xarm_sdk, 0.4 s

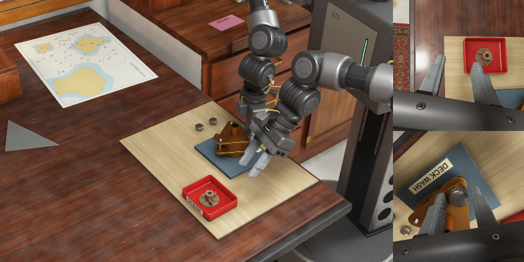R 463 49 99, 0 0 -100, 21 98 0, 35. L 591 246 181, 56 -2 -83, -3 -100 0, 37. Base. Camera 1146 1081 1065, -35 -71 -62, -90 44 1
right.set_servo_cartesian([463.2, 49.4, 98.9, -180.0, -0.1, 168.1])
right.set_gripper_position(270)
left.set_servo_cartesian([590.7, 245.9, 181.3, -179.9, -34.3, -1.9])
left.set_gripper_position(287)
base.move(0.0, 0.0, 0.0)

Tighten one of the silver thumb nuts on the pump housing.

right.set_servo_cartesian([463.3, 49.5, 98.7, -179.9, 0.0, 115.2])
right.set_gripper_position(123)
left.set_servo_cartesian([591.3, 245.6, 181.1, -179.9, -34.2, -1.9])
